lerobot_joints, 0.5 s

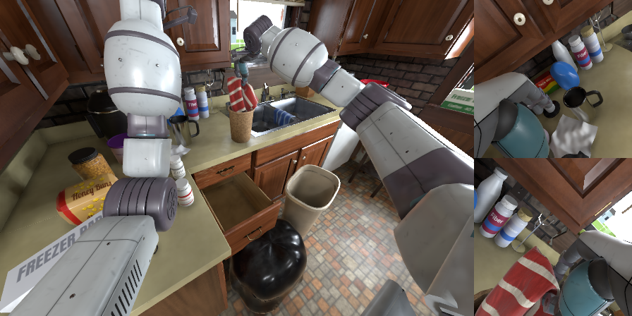R joints 111 54 -63 75 51 -71 22, 930 -522 1227, 18 -22 -96, 97 -12 21, 0, tips 26 47 149, 29 77 152, 6 57 152. L joints 94 -24 -13 79 -14 -115 18, 819 -145 1273, 0 0 -100, -100 0 0, 119, tips 21 13 152, 30 -130 154, 6 -130 154. Torso joints 459. Camera 201 -45 1429, 67 -41 -62, -52 -86 0
{"right_j1.pos": 111.5, "right_j2.pos": 53.9, "right_j3.pos": -63.2, "right_j4.pos": 75.1, "right_j5.pos": 51.4, "right_j6.pos": -71.3, "right_j7.pos": 22.0, "right_grip.pos": 0, "right_thumb_x.pos": 26.2, "right_thumb_y.pos": 47.4, "right_thumb_z.pos": 148.8, "right_index_x.pos": 29.1, "right_index_y.pos": 77.1, "right_index_z.pos": 151.6, "right_middle_x.pos": 6.4, "right_middle_y.pos": 56.7, "right_middle_z.pos": 152.3, "left_j1.pos": 93.8, "left_j2.pos": -23.5, "left_j3.pos": -13.1, "left_j4.pos": 78.8, "left_j5.pos": -13.6, "left_j6.pos": -115.1, "left_j7.pos": 18.1, "left_grip.pos": 100, "left_thumb_x.pos": 21.4, "left_thumb_y.pos": 13.5, "left_thumb_z.pos": 151.9, "left_index_x.pos": 29.9, "left_index_y.pos": -129.6, "left_index_z.pos": 153.6, "left_middle_x.pos": 5.8, "left_middle_y.pos": -130.1, "left_middle_z.pos": 154.5, "t1.pos": 458.9}

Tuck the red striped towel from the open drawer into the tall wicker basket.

{"right_j1.pos": 107.4, "right_j2.pos": 54.8, "right_j3.pos": -62.3, "right_j4.pos": 76.2, "right_j5.pos": 57.9, "right_j6.pos": -70.8, "right_j7.pos": 26.7, "right_grip.pos": 0, "right_thumb_x.pos": 24.0, "right_thumb_y.pos": 54.6, "right_thumb_z.pos": 146.2, "right_index_x.pos": 29.1, "right_index_y.pos": 74.5, "right_index_z.pos": 151.3, "right_middle_x.pos": 6.4, "right_middle_y.pos": 51.2, "right_middle_z.pos": 150.1, "left_j1.pos": 93.9, "left_j2.pos": -23.5, "left_j3.pos": -13.1, "left_j4.pos": 78.8, "left_j5.pos": -13.6, "left_j6.pos": -115.1, "left_j7.pos": 18.1, "left_grip.pos": 100, "left_thumb_x.pos": 21.4, "left_thumb_y.pos": 13.5, "left_thumb_z.pos": 151.9, "left_index_x.pos": 29.9, "left_index_y.pos": -129.6, "left_index_z.pos": 153.6, "left_middle_x.pos": 5.8, "left_middle_y.pos": -130.1, "left_middle_z.pos": 154.5, "t1.pos": 458.6}
